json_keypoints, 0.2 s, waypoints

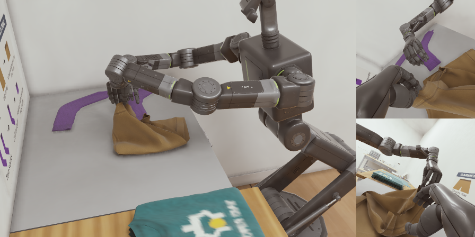R 543 -208 918, 2 70 -72, 26 69 68, 49, tips 15 15 125, 21 79 125, 4 79 125, -13 80 122, -28 81 109. L 609 -69 978, 0 -3 -100, 6 100 -3, 0, tips 15 -53 119, 23 -57 125, 3 -55 125, -13 -52 121, -27 -53 109. Base. Camera 799 1396 1746, -22 -84 -50, -96 29 -5
{"right": {"points": [540.3, -291.4, 1004.1, 533.9, -231.7, 894.5, 551.6, -183.9, 941.5], "thumb": [14.9, 14.7, 124.6], "index": [21.0, 79.0, 125.3], "middle": [3.6, 79.1, 125.3], "ring": [-12.7, 79.7, 122.0], "little": [-28.0, 81.1, 109.4]}, "left": {"points": [609.7, -65.8, 1097.6, 610.1, -59.5, 977.3, 608.9, -79.4, 977.9], "thumb": [14.7, -52.8, 118.9], "index": [22.8, -56.7, 125.1], "middle": [3.5, -55.1, 124.5], "ring": [-12.7, -51.7, 121.3], "little": [-27.4, -53.2, 109.4]}, "base": [0.0, 0.0, 0.000]}

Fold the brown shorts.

{"right": {"points": [545.5, -292.5, 1010.2, 533.1, -230.0, 903.6, 555.8, -187.2, 945.2], "thumb": [14.9, 17.6, 124.6], "index": [21.0, 76.5, 125.2], "middle": [3.6, 78.6, 125.3], "ring": [-12.7, 78.1, 122.0], "little": [-27.9, 80.9, 109.4]}, "left": {"points": [609.7, -65.8, 1097.8, 610.1, -59.4, 977.5, 608.9, -79.4, 978.1], "thumb": [20.7, -80.3, 99.8], "index": [19.0, -32.1, 112.8], "middle": [4.6, -44.7, 119.1], "ring": [-12.7, -51.4, 121.2]}}
